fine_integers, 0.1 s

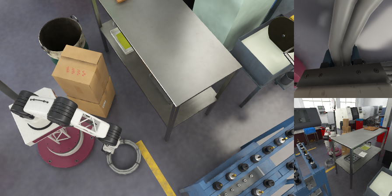R 306 -345 43, -1 1 -100, 64 -76 -2, 30. Camera 383 -916 2419, 20 33 -92, 85 -53 -1
30646,-34502,4250,-29373,-10731,87,3005

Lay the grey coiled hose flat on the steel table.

30783,-34800,6448,-28839,-10402,421,0
